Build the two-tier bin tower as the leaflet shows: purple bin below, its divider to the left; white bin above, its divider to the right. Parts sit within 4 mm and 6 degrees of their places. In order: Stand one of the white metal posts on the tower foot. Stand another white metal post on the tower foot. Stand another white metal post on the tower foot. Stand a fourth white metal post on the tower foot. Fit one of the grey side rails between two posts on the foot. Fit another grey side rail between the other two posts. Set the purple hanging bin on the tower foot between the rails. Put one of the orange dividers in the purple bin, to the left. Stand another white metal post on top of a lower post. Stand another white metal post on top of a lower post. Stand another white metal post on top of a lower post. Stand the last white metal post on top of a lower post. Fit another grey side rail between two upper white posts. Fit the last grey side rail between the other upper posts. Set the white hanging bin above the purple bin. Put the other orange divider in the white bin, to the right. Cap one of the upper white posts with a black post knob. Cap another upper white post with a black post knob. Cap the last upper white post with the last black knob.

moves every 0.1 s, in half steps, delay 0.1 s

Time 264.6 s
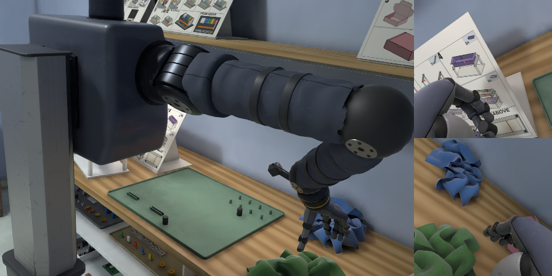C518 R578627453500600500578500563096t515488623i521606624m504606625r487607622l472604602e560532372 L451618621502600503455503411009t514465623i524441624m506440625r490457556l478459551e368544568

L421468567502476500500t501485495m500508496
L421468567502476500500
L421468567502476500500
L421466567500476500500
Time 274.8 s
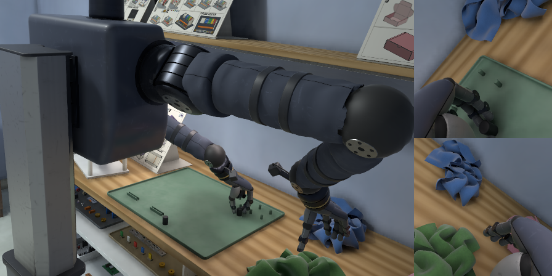C518 R579627453500600500578500563096t515488623i521606624m504606625r487607622l472604602e560531372 L542658541500600500409500459013t515468625i524440626m506440626r490460566l478461560e448579556

Lt501497499i499503499m500502499l501500499
Lt501493497i499506498m500506497r500500498l501499498
Lt501490496i499506498r500500497l501500497
Lt501491497i499504498m500503498l501500497
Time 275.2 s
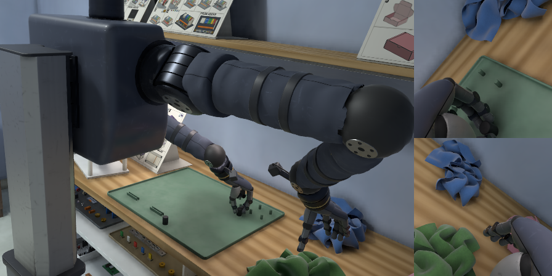C518 R579627453500600500578500563096t515488623i521606624m504606625r487607622l472604602e560531372 L542658541500600500409500459011t515467624i524441625m506442625r490460565l479461558e448579556

Lt501489496i499505498m500504498r500500497l501500497
Lt501487496i499507498m500506498r500500497
L496486502500502500500t501485495i499508497m500507497l500500498
L488460504502504500500t501484495i498510497m500508497r500500497l500500498e488476526
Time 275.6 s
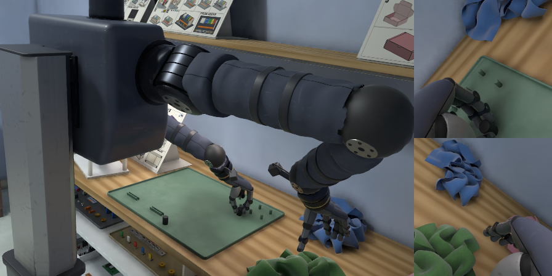C518 R579627453500600500578500563096t515488623i521606624m504606625r487607622l472604602e560532372 L542657541500600500408500460009t515466624i524441625m506442625r490460561l479461555e447579557

L466446514502506500500i498509497l500500498e466466544
L434450525500508500500t502485495i498508497m499507497r500499497l500499498e435466555
L410456535498510500500t502486495r500499497l500499498e413466557
L402460537500510500500t502487496m500506497e403462553
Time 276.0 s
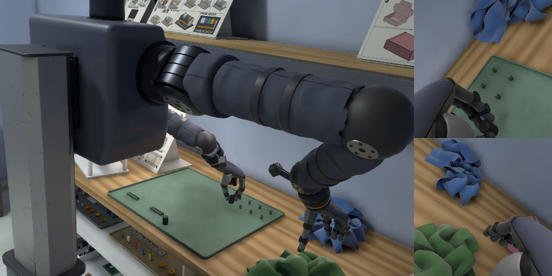C518 R579627453500600500578500563096t515488623i521606624m504606625r487607622l472604602e560532372 L529646546501600501406501465009t514465624i524441625m506442625r490459558l479460553e435572568

L402464537500512500500i498507498r500499498l500499499e400460545
L404464537500512500500t502488496l500499499e398456537
L404464537500510500500r500499499l500499499e396450529
L402462537498510500500r500498499
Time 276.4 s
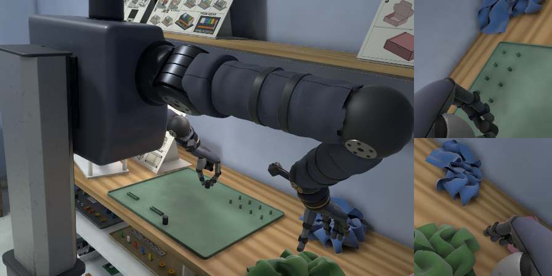C518 R579627453500600500578500563096t515488623i521606624m504606625r487607622l472604602e560532372 L508638554502600501404502473010t515466624i524441626m506442625r490458556l478459551e413562576

L402464537498512500500
L402464537500512500500m499505498
L402462537500510500500
L402464537500510500500
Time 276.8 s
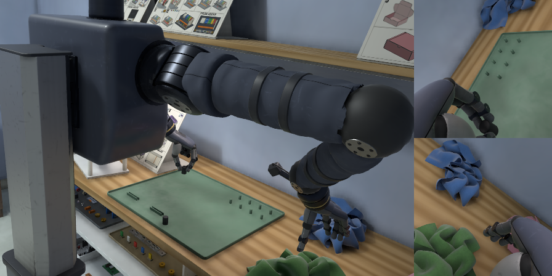C518 R578627453500600500578500563096t515488623i521606624m504606625r487607622l472604602e560532372 L487629562503600501402503481009t515466624i524441626m506442625r490457556l478459551e390551576

L404464537500512500500e402436477
L404464539498512500500e408436469
L404464539498510500500e410446459
L402464539500510500500
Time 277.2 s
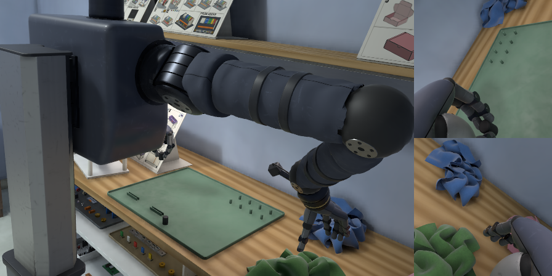C518 R578627453500600500578500563096t515488623i521606624m504606625r487607622l472604602e560531372 L466621571503600501401503489009t515466624i524441626m505442625r490457556l478459551e369538569

L402464537500510500500
L404462537500512500500
L404464537500512500500
L404464537498512500500
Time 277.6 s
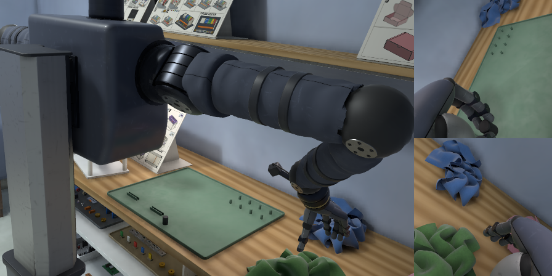C518 R578627453500600500578500563096t515488623i521606624m504606625r487607622l472604602e560532372 L445613579504600501400504496009t515465624i524441626m505442625r490457556l478459551e351535555

L404464539498512500500
L404462539500512500500
L402462537500512500500t500489497i499508497e465512444
L402464537498512500500
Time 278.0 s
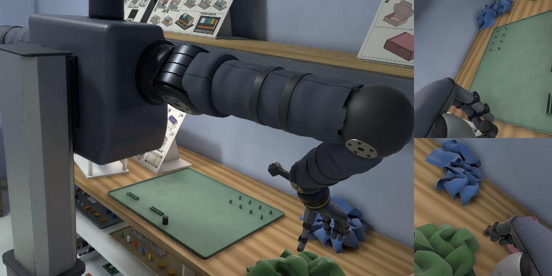C518 R578627453500600500578500563096t515488623i521606624m504606625r487607622l472604602e560532372 L424605587506600500400505505009t515466624i524441626m505442625r490457556l478459551e341535541

L404464539498512500500
L404464539500510500500
L416476533500508502500
L440496525500508502500
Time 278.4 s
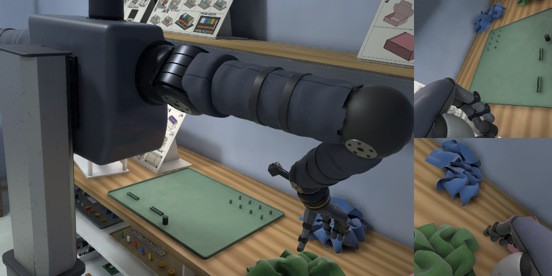C518 R578627453500600500578500563096t515488623i521606624m504606625r487607622l472604602e560532372 L404598594507600500401507512009t513466624i524442625m505442625r490457556l478459551e337537535

L466506514
L486506506498502502500t502489496i498506498
L496502502
hold
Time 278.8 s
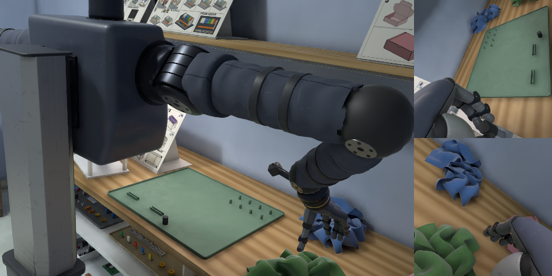C518 R578627453500600500578500563096t515488623i521606624m504606625r487607622l472604602e560532372 L400599596506600499401507514009t514466624i524442625m505442625r490457556l478459551e338537536

Lt503488497
L500502500500500502500t503486496i499508497m500506498
L502504500496500504500
L504506500494500506500
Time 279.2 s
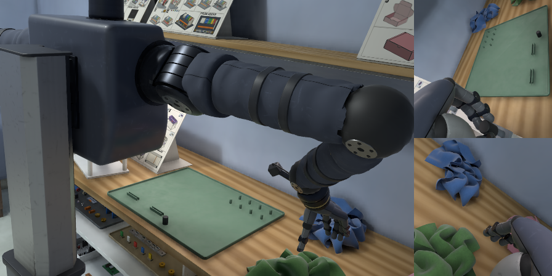C518 R578627453500600500578500563096t515488623i521606624m504606625r487607622l472604602e560532372 L400599596505600498401505514009t514466624i524442625m505442625r490457556l478459551e338536536

L504508502494500508500t502487496i498508497
L504508502494500506500t501488496m500505497
L502508500i498507498
L500510498t501489497m501504498
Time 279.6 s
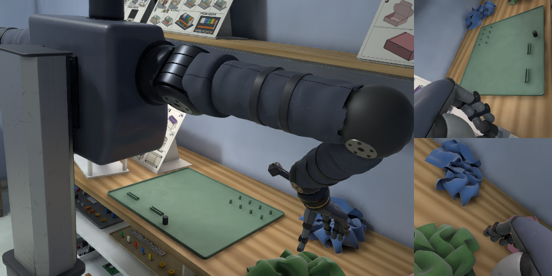C518 R579627453500600500578500563096t515488623i521606624m504606625r487607622l472604602e560532372 L400601596501600494401502514009t514466624i524442625m505442625r490457556l478459551e340536539

L500512498t502488496
L500512500
L500512500
L500512500t502489497i498507497
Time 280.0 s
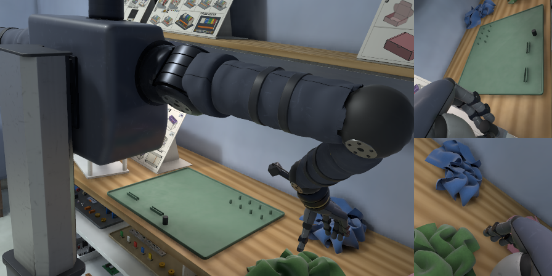C518 R578627453500600500578500563096t515488623i521606624m504606625r487607622l472604602e560532372 L400604596501600494401502514009t514466624i524441626m507442625r490457556l478459551e340536540

L500510500t502490497
L500510500
L500510500t502488497
L500510500t502488496i498508497m499505498
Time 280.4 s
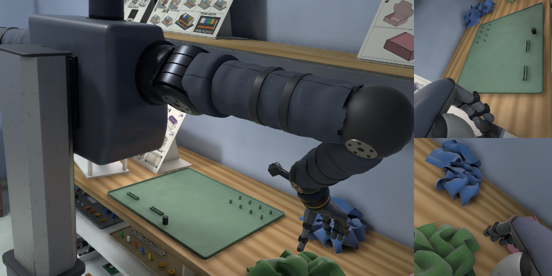C518 R578627453500600500578500563096t515488623i521606624m504606625r487607622l472604602e560532372 L400606596501600494401502514010t514466624i524442625m507442625r490457556l478459551e340535540

L500508500t502487496
hold
Lm500505498
hold
L500502502
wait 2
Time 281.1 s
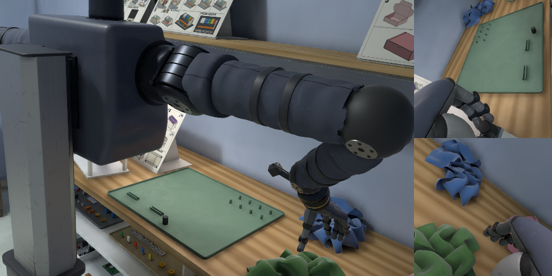C518 R578627453500600500578500563096t515488623i521606624m504606625r487607622l472604602e560532372 L400606596501600494401502514009t514466624i524442625m506442625r490457556l478459551e340535541

hold
L500500500
hold
hold
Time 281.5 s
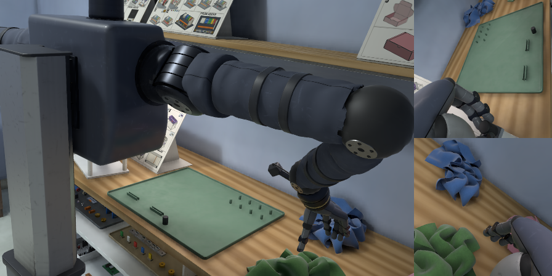C518 R578627453500600500578500563096t515488623i521606624m504606625r487607622l472604602e560532372 L400606596501600494401502514009t514466624i524442625m506442625r490457556l478459551e340535541

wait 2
L500502500t501493498i499504499m500503499
L500504500t501500500i500501500m500501500
Lt500502500i500499500m500498500
L498504500t500503500i500497500m500497500
